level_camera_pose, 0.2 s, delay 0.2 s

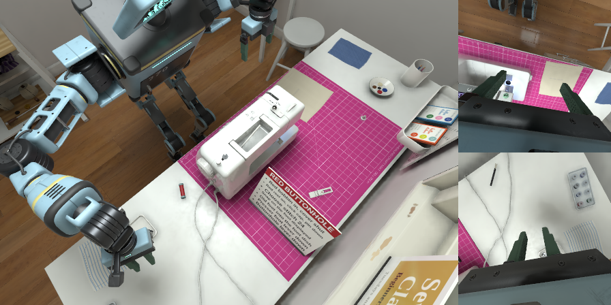R -252 711 -1, 11 93 -35, -91 -4 -42, 32. L 79 594 671, 0 100 0, 72 0 69, 110. Base. Camera 896, -2 91 42, 100 3 0
R437678250511593465409496458032 L520649418500600500572500569110 B500500500

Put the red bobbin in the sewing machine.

R417694236515579441405496469032
